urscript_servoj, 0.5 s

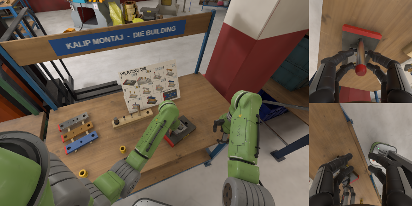R joints 3 -17 86 40 126 140 -73, 503 -222 187, 0 0 -100, -96 -27 0, 37, tips 18 -26 146, 18 27 147, -18 27 147, -18 -27 147. L joints -21 0 29 81 40 -115 -57, 536 18 103, 27 -13 -96, 44 90 0, 32, tips 18 24 146, 18 -24 146, -18 -24 146, -18 23 146. Torso joints 837. Base. Camera 108 19 820, 62 16 -76, 25 -97 0
servoj([0.0558, -0.2952, 1.5022, 0.6916, 2.2028, 2.4394, -1.2675]) # right
rq_move(179) # right
set_thumb([0.018, -0.026, 0.146]) # right
set_index([0.018, 0.027, 0.147]) # right
set_middle([-0.018, 0.027, 0.147]) # right
set_ring([-0.018, -0.027, 0.147]) # right
servoj([-0.3647, 0.0078, 0.5129, 1.4204, 0.6906, -2.0123, -0.9864]) # left
rq_move(191) # left
set_thumb([0.018, 0.024, 0.146]) # left
set_index([0.018, -0.024, 0.146]) # left
set_middle([-0.018, -0.024, 0.146]) # left
set_ring([-0.018, 0.023, 0.146]) # left
set_torso([0.837])
set_base([0.000, 0.000, 0.0000])

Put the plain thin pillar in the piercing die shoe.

set_thumb([0.018, -0.027, 0.146]) # right
set_index([0.018, 0.027, 0.146]) # right
servoj([-0.3607, -0.0010, 0.6490, 1.4297, 0.8154, -2.2226, -0.8636]) # left
set_thumb([0.018, 0.024, 0.147]) # left
set_middle([-0.018, -0.023, 0.146]) # left
set_base([0.000, 0.000, -0.0002])
